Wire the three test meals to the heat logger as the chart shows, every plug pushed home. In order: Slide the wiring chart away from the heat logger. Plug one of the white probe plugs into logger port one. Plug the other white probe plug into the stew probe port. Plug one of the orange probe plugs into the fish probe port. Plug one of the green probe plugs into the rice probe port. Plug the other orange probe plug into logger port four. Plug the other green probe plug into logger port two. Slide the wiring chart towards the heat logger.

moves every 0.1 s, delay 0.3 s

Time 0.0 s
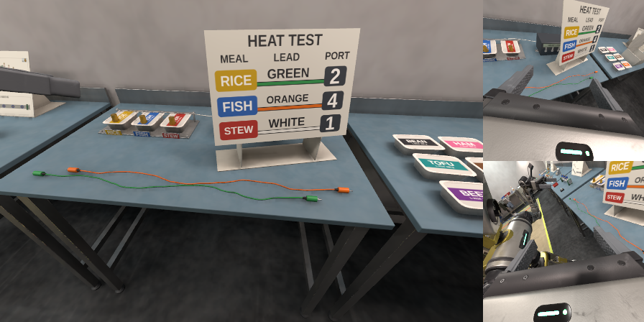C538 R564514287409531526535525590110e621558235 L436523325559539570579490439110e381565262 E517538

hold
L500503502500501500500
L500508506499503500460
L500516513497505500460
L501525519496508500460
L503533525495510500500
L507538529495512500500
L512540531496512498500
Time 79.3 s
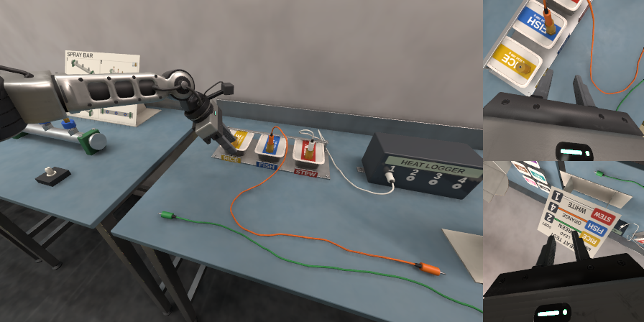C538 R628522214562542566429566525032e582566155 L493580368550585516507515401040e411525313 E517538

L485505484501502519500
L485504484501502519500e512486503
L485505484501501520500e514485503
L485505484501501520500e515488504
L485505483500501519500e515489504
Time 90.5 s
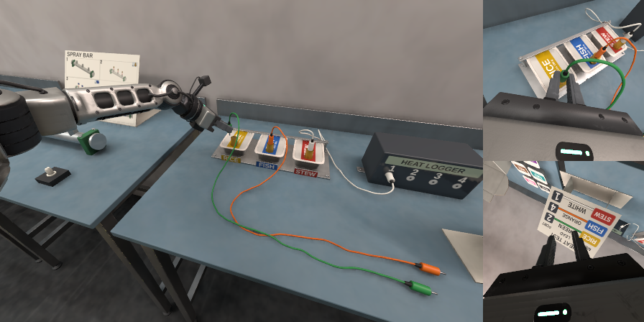C538 R628522214562542566429566525032e582566155 L491579394567564539551500414014e413533315 E517538

L500508500
L499507500
hold
hold
hold
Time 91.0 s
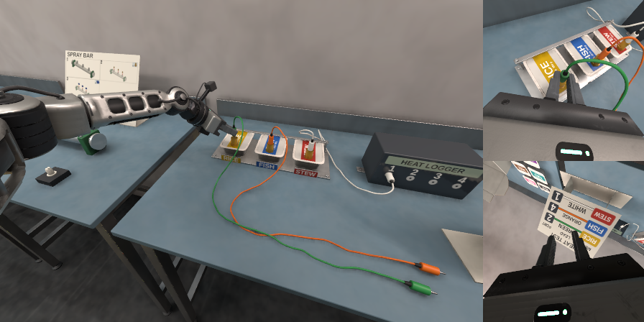C538 R628522214562542566429566525032e582566155 L494582396567563540551501414014e416535316 E517538

hold
L500505500
L500507500
L500509500
L499511500
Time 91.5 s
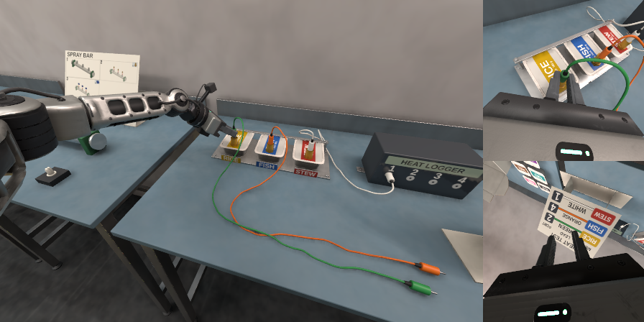C538 R628522214562542566429566525032e582566155 L494583396567563540551501414014e416535316 E517538

L499513500
L499514500
L499516500
L499517500
hold
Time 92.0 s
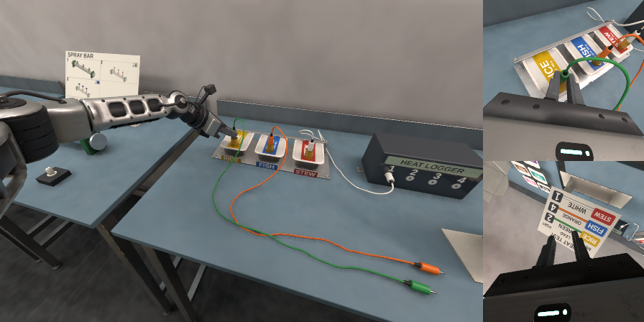C538 R628522214562542566429565525032e582566155 L494584396568562541551501414014e416537317 E517538

L499513500
L499507500
L499501500e502492502
L499499500
L499498500
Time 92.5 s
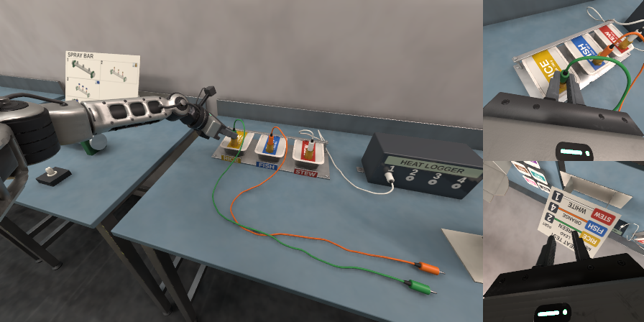C538 R628522214562542566429565525032e582566155 L494585396568561541551501414014e416537317 E517538

hold
hold
L500500500
L499501500500500500518
hold
L500502499
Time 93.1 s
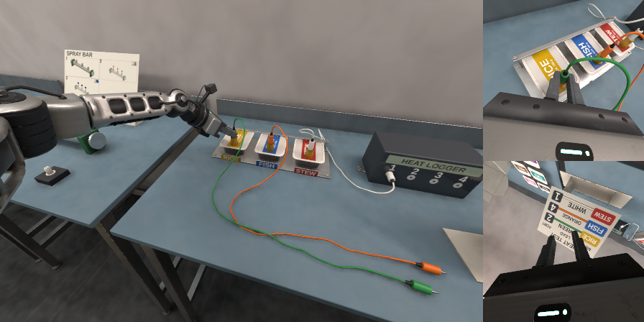C538 R628521214562542566429566525032e582565154 L494584396566564539551500414014e416534316 E517538

hold
L500500499
L497497498
L494494497
L489492493
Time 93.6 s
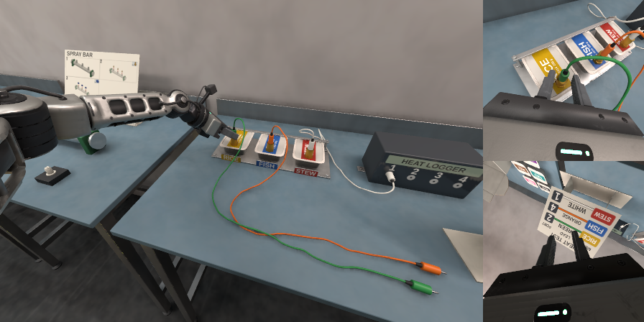C538 R628521214562542566429566525032e582565154 L494585395566563539551500414032e416535316 E517538

L486491489
L487490481499502501500
L491491473498504503500
L502492466498506504500
L513494460497508504500
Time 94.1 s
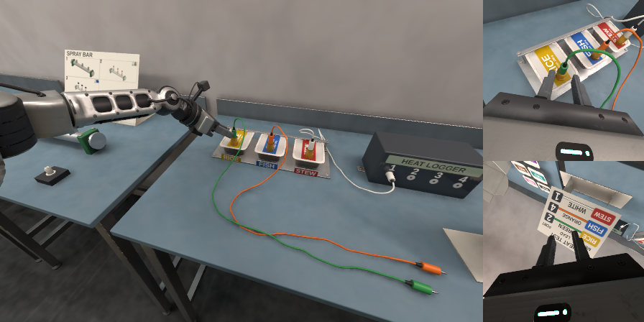C538 R628521214562542566429566525032e582565155 L489581391566564539551500414032e411533314 E517538

L523497457495510504500
L529499457493511504500
L533503459493512504500e513491508
L534506462493513503500
L531509467495513502500
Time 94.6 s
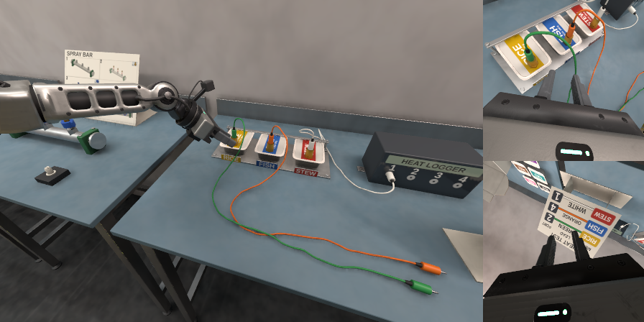C538 R628521214562542566429566525032e582565155 L494577371566570526538498408032e404527309 E517538

L526510475497512502500
L519508484499509501500
L513506491500506501500
L506503496
hold
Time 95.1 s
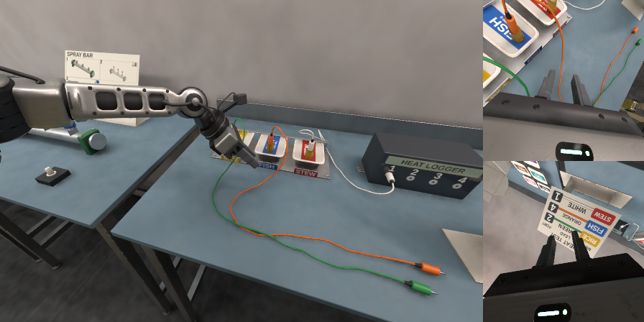C538 R628522214562542566429566525032e582566155 L510582354566575504517491402032e413526314 E517538

hold
hold
hold
B500500494
B500500484
B500500471
